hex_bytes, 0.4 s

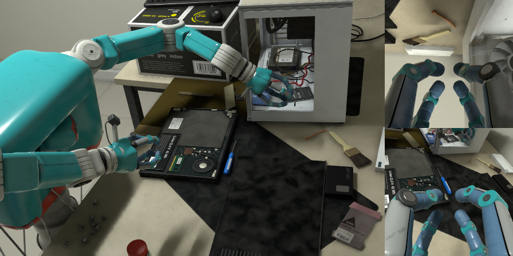R -197 720 912, 66 36 66, 50 45 -74, 26, tips 0 -19 123, 20 0 123, 0 20 123, -20 0 123. L 170 803 1187, 77 62 -17, -27 55 79, 20, tips 0 17 123, 16 0 123, 0 -16 123, -17 0 124. Camera 936, -8 59 80, 99 14 0

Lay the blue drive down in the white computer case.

800800800800800800CB58008008008008008008008008008008008007C28277F481381482BD1E800800800800800800800800800800800800
